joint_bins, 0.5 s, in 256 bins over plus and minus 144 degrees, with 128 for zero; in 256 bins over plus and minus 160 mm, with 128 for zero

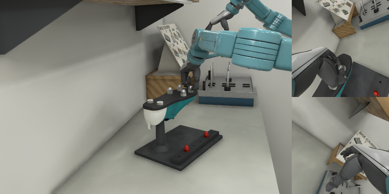R joints 118 42 -72 99 78 -98 55, 532 -195 354, 0 0 -100, 100 0 0, 96, tips 15 -12 123, 21 106 124, 4 106 125. L joints 118 50 -102 106 90 -55 23, 538 169 196, -1 0 -100, -81 59 1, 5, tips 18 -32 107, 18 -60 108, 7 -43 68. Torso joints 275. Base. Camera 197 1125 470, 47 -84 -28, -88 -48 -5

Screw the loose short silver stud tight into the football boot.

128 128 128 128 128 128 128 255 128 128 128 128 128 128 128 128 128 128 128 128 126 132 128 121 25 127 134 130 127 121 131 128 128 130 128 128 128 128
